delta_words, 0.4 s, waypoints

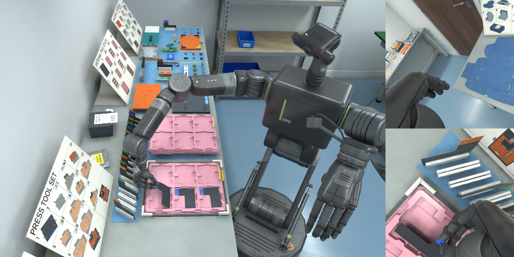R -119 1024 775, 70 71 4, -70 70 -11, 0, tips 15 41 124, 24 54 125, 7 52 125, -10 43 56, -22 42 51. L 316 608 395, 0 100 0, 53 0 85, 96, tips 15 12 123, 21 -106 124, 4 -106 125, -13 -107 122, -28 -104 102. Base. Camera 1095, 3 67 74, 100 -4 0

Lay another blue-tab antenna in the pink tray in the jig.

R down 4 tipaway 0t501512496i499495498m499494497r500499500l500500500 L right 0 B500500500
